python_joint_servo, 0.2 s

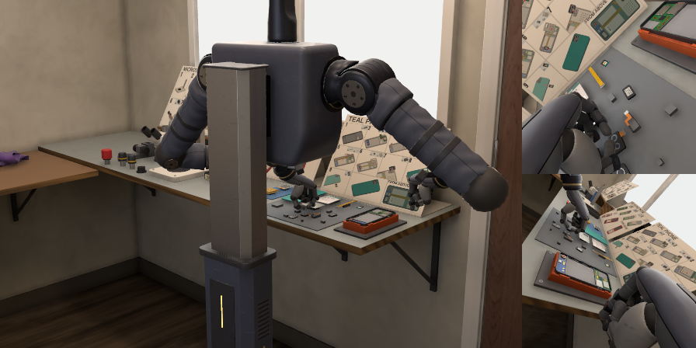R joints 11 53 -34 111 87 -41 -47, 436 -156 922, 13 30 -95, 39 86 32, 0, tips 21 44 80, 18 48 125, 6 43 74, -10 40 66, -22 39 60. L joints -4 44 -30 119 14 -55 33, 416 213 842, 3 -1 -100, -97 24 -3, 0, tips 17 -36 107, 18 -58 108, 6 -43 74, -10 -40 66, -21 -39 60. Torso joints 800. Base. Camera -1154 -1012 1479, 72 65 -25, 67 -75 -1
right.servo_j([0.201, 0.932, -0.597, 1.935, 1.523, -0.720, -0.824])
right.gripper.move(0.000)
right.move_thumb(0.021, 0.044, 0.080)
right.move_index(0.018, 0.048, 0.125)
right.move_middle(0.006, 0.043, 0.074)
right.move_ring(-0.010, 0.040, 0.066)
right.move_little(-0.022, 0.039, 0.060)
left.servo_j([-0.073, 0.762, -0.522, 2.069, 0.253, -0.966, 0.571])
left.gripper.move(0.000)
left.move_thumb(0.017, -0.036, 0.107)
left.move_index(0.018, -0.058, 0.108)
left.move_middle(0.006, -0.043, 0.074)
left.move_ring(-0.010, -0.040, 0.066)
left.move_little(-0.021, -0.039, 0.060)
torso.move(0.800)
base.move(0.000, 0.000, 0.000)

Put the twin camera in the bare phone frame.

right.servo_j([0.200, 0.932, -0.597, 1.935, 1.524, -0.720, -0.825])
left.servo_j([-0.082, 0.729, -0.509, 2.074, 0.199, -1.007, 0.609])
left.gripper.move(0.011)
left.move_thumb(0.017, -0.026, 0.107)
left.move_index(0.017, -0.068, 0.107)
left.move_middle(0.006, -0.043, 0.075)
left.move_little(-0.021, -0.039, 0.059)
